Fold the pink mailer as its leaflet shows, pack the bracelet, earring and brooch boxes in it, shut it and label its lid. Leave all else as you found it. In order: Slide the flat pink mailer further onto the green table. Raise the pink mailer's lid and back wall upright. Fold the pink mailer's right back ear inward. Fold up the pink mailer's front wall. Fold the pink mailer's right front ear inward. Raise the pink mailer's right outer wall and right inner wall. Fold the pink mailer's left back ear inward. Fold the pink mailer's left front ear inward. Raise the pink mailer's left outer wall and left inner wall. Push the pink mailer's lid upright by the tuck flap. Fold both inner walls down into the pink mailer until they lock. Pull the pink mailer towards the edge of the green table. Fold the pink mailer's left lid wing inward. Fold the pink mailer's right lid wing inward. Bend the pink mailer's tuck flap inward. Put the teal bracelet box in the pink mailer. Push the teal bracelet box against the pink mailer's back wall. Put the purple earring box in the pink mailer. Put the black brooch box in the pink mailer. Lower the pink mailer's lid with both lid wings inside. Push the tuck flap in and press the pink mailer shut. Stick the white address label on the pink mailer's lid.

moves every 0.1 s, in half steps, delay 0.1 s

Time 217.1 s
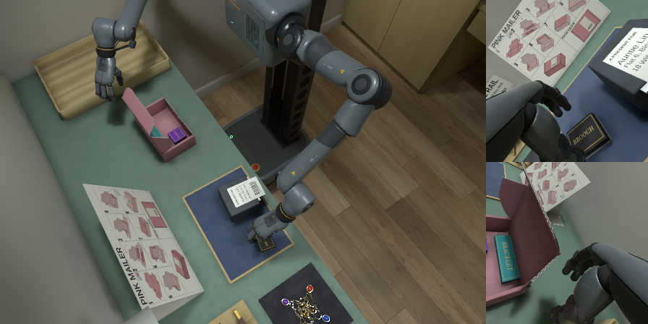C563 R380775463501600502475502403054t517512624i527582625m506582625r484582621e413734571 L515799334505599487594500534064t517494624i527414625m506413624r487460567e579691397

L504564489500498500500
L503566490m500499500
L502548497t500501500
L503526499
hold
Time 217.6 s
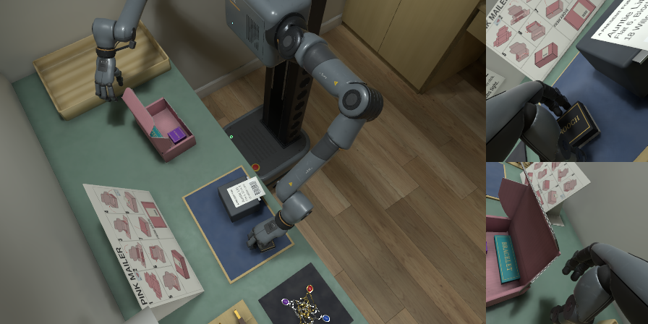C563 R380775463501600502475502403054t517512624i527582625m506582625r484582621e413734571 L516812332505599487594500535067t517495624i527412625m506412624r487460567e574699392

hold
hold
Lt500498500i500503500m500503500
Lt500496500i500505500m500505500
Lt500496500i500505500m500505500
Lt500496500i500505500m500505500
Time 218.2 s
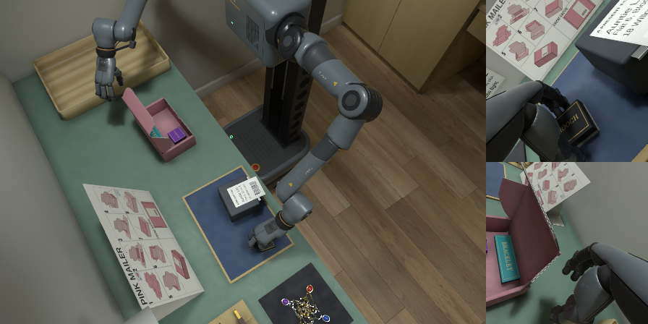C563 R380775463501600502475502403054t517512624i527582625m506582625r484582621e413734571 L516812332505599487594500535059t517492624i527416625m506416624r487460567e574699392

Lt500496500i500505500m500505500
Lt500496500i500505500m500505500
Lt500496500i500505500m500505500
Lt500499500i500501500m500501500
Lt500494500i500501500m500501500r500500499
Lt501490499i500503500m500503499r500500497
Lt501489499i500504500m500504499
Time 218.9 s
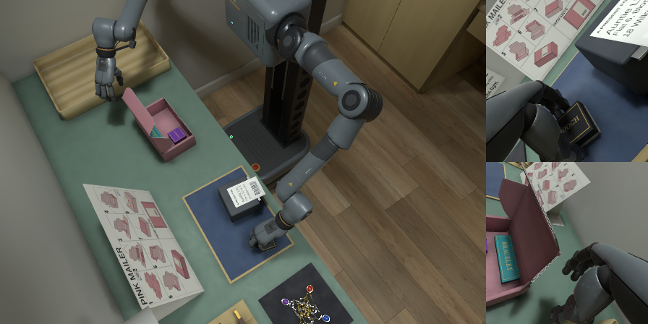C563 R380775463501600502475502403054t517512624i527582625m506582625r484582621e413734571 L516812332505599487594500535052t517489624i527421625m506420625r487460566e574699392

Lt501489499i500506499m500506499r500500497
Li499507499m500507499r500500497
Lr500500497
Lt500489499m500506499r500500497
L499494502
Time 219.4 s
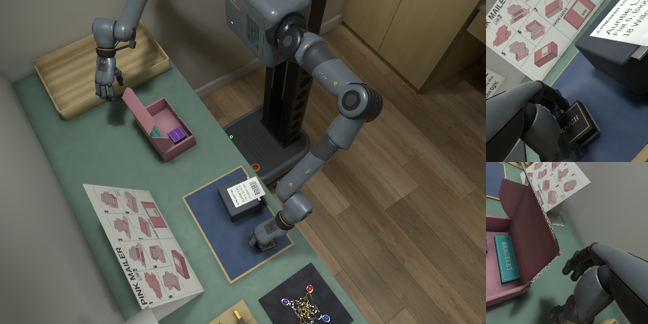C563 R380775463501600502475502403054t517512624i527582625m506582625r484582621e413734571 L516812332505599487594500535050t517488624i526421625m506421625r487460561e574699392

L498466503500502500500r500499497
L495436509500504500500
L482422527504510500500
L470424547507516500500t501489499r500499499
L459428557509520501500
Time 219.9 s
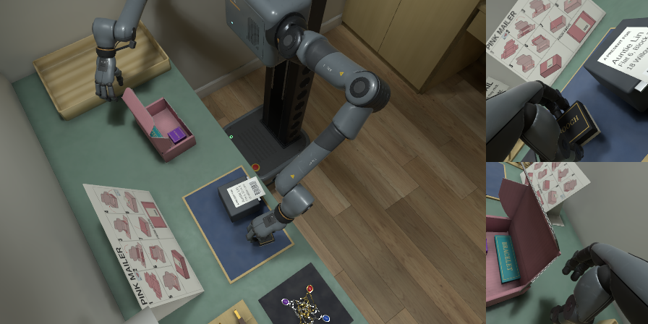C563 R380775463501600502475502403054t517512624i527582625m506582625r484582621e413734571 L512797338504599488596500528050t516488624i526421625m506421625r487458557e579690397

L454436563509522501500
L445454570507524500500
L440476578504526500500
L436490581502526501500
L435498583502524501500
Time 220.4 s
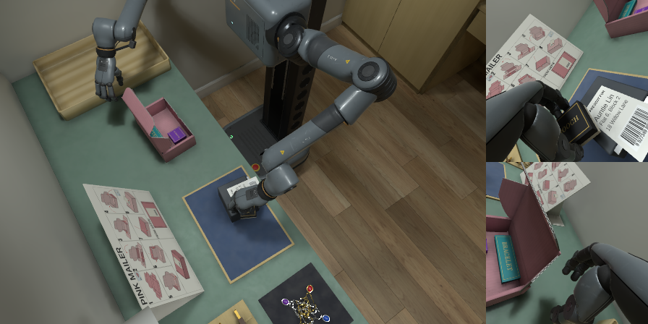C563 R380775463501600502475502403054t517512624i527582625m506582625r484582621e413734571 L497786358502600492600499505050t517488624i526421625m506421625r487458557e581686400

L435500583502524501500
L435500583502524501500
L435502583502524501500
L435500583502524501500
L436500581502524501500
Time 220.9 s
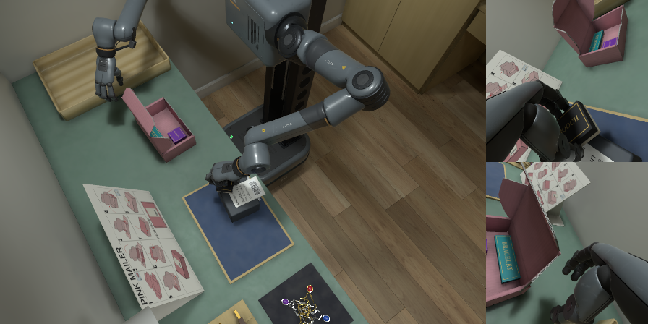C563 R380775463501600502475502403054t517512624i527582625m506582625r484582621e413734571 L479786380500600494598499482050t517488624i526421625m506421625r487458557e576691395

L434500580501524503500
L436500581501524503500
L435498583501524503500
L436500581502524501500
L436500581502524501500e442542473
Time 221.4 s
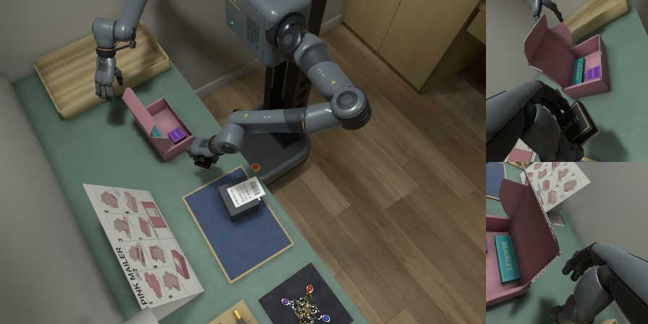C563 R380775463501600502475502403054t517512624i527582625m506582625r484582621e413734571 L461787403497600495591500460050t517488624i526421625m506421625r487458557e565703387

L436500581501524503500e433538477
L436502581501524503500e428546481
L436506581499524502500e423548485
L436508581498524503500e419552492
L436514581496524502500e415552499
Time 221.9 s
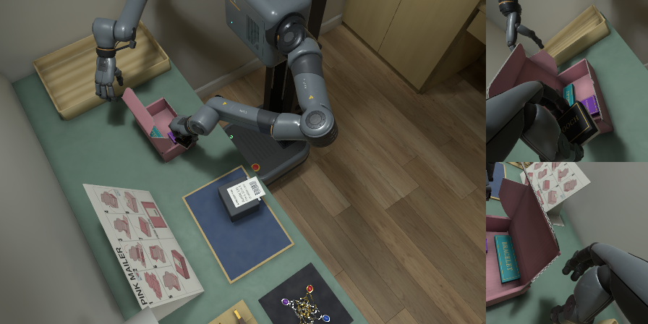C563 R380775463501600502475502403054t517512624i527582625m506582625r484582621e413734571 L443788425495600495579501439050t517488624i526421625m506421625r487458557e544716382

L437520579495522504500e411544506
L435522578495522504500e411542513
L435520578495524504500
L437520579495524504500
L443518573495522504500
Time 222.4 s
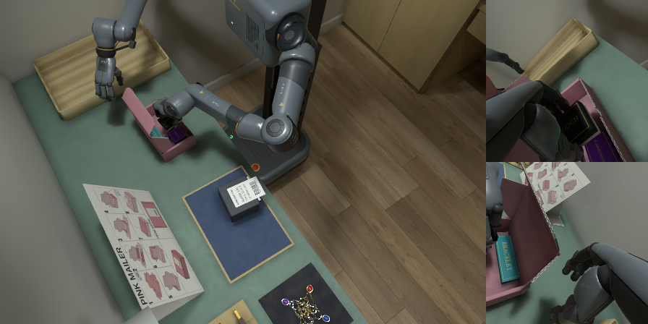C563 R380775463501600502475502403054t517512624i527582625m506582625r484582621e413734571 L425794447491599492564500423050t517488624i526421625m506421625r487458557e519727387

L465510544498514503500
L489502514499504502500
L501498498
hold
hold
